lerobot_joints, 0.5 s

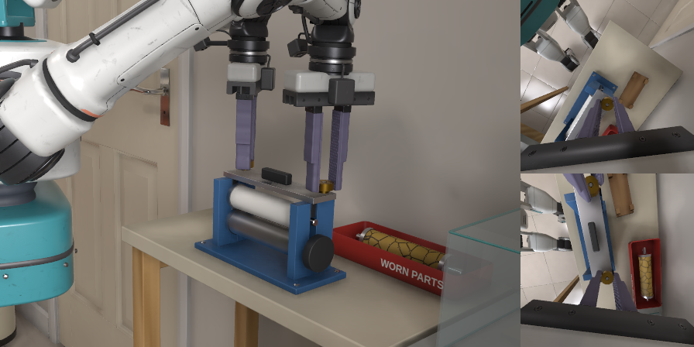R joints 131 27 -124 86 -53 82 138, 491 -160 970, 0 1 -100, 100 -3 0, 27. L joints 106 13 -83 85 105 -102 -139, 441 16 971, 0 0 -100, 55 83 0, 27. Torso joints 255. Base. Camera -11 -968 1201, 43 87 -23, 90 -43 3
{"right_j1.pos": 131.0, "right_j2.pos": 26.8, "right_j3.pos": -123.7, "right_j4.pos": 86.3, "right_j5.pos": -52.9, "right_j6.pos": 81.9, "right_j7.pos": 137.9, "right_grip.pos": 21, "left_j1.pos": 105.7, "left_j2.pos": 13.3, "left_j3.pos": -83.0, "left_j4.pos": 85.3, "left_j5.pos": 104.8, "left_j6.pos": -101.6, "left_j7.pos": -139.2, "left_grip.pos": 21, "t1.pos": 254.7, "forward.pos": 0.0, "left.pos": 0.0, "turn_left.pos": 0.0}

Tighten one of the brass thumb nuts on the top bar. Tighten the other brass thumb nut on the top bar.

{"right_j1.pos": 130.7, "right_j2.pos": 26.6, "right_j3.pos": -123.5, "right_j4.pos": 85.7, "right_j5.pos": -52.9, "right_j6.pos": 82.4, "right_j7.pos": 137.0, "right_grip.pos": 33, "left_j1.pos": 105.9, "left_j2.pos": 13.3, "left_j3.pos": -83.2, "left_j4.pos": 85.6, "left_j5.pos": 104.5, "left_j6.pos": -101.5, "left_j7.pos": -137.7, "left_grip.pos": 33, "t1.pos": 254.8, "forward.pos": 0.0, "left.pos": 0.0, "turn_left.pos": 0.0}
